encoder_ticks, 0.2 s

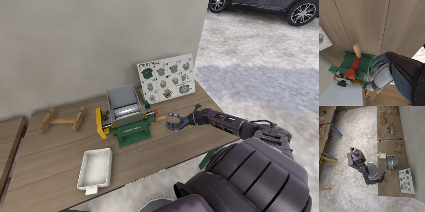R joints -10 60 -17 79 137 -42 94, 425 -336 155, 79 61 8, -8 23 -97, 50, tips 12 9 105, 18 72 106, 3 71 105, -10 71 102, -23 75 92. Torso joints 839. Base. Head -36 49. Camera 113 -49 757, 53 -38 -76, -58 -81 0
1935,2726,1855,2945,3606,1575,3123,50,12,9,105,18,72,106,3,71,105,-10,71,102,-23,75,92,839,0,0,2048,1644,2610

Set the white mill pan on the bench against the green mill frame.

1923,2691,1799,3059,3620,1733,3291,31,12,17,105,18,61,106,3,63,105,-10,63,102,-23,64,92,839,0,0,2048,1645,2610
